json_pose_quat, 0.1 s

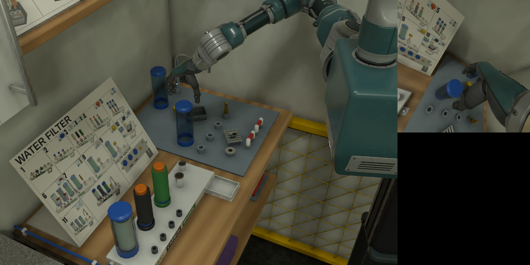R 474 -381 203, 0 1 -100, 90 -44 0, 81, tips 14 -1 124, 24 95 126, 6 94 125, -10 41 66, -21 39 59. Base. Camera 283 708 962, 10 -76 -64, -99 -12 -2
{"arm": {"position": [0.474, -0.381, 0.203], "rotation": [0.002, -0.847, -0.531, -0.002], "gripper": 0.081, "thumb": [0.014, -0.001, 0.124], "index": [0.024, 0.095, 0.126], "middle": [0.006, 0.094, 0.125], "ring": [-0.010, 0.041, 0.066], "little": [-0.021, 0.039, 0.059]}, "base": [0.000, 0.000, 0.000]}

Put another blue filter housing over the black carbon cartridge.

{"arm": {"position": [0.475, -0.381, 0.203], "middle": [0.006, 0.095, 0.125], "ring": [-0.010, 0.040, 0.065], "little": [-0.021, 0.039, 0.058]}}
